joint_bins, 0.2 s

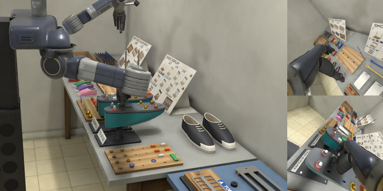R joints 33 84 -101 101 98 -45 -27, 392 18 152, -1 2 -100, 2 100 2, 0, tips 18 35 106, 20 56 108, 6 44 68, -10 41 60, -22 41 54. L joints 56 100 -58 54 44 -103 54, 539 559 429, -1 0 -100, -34 -94 0, 96, tips 15 12 123, 21 -106 124, 4 -106 125, -13 -107 122, -28 -104 102. Torso joints 645. Base. Camera -42 -1451 753, 33 88 -33, 94 -33 6

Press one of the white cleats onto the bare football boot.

128 127 126 127 128 130 127 2 128 128 128 128 128 128 128 128 126 128 128 127 128 129 127 128 128 128 127 128 128 128 255 128 128 128 128 128 128 128 128 128 128 128 128 128 128 128 127 128 128 128
